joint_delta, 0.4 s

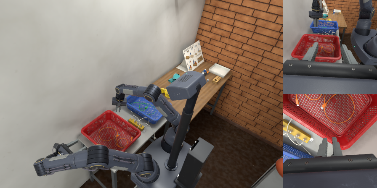R joints -46 54 -51 80 28 60 40, 551 -65 1022, 7 11 -99, 70 70 13, 13. L joints 48 29 5 72 41 115 52, 402 384 1173, 4 -97 -26, -100 -3 -3, 60. Torso joints 573. Base. Camera -246 674 2157, 46 -60 -66, -76 -65 6

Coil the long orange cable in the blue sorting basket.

R439633528348475534536500 L500500500501500499500500 B500500500
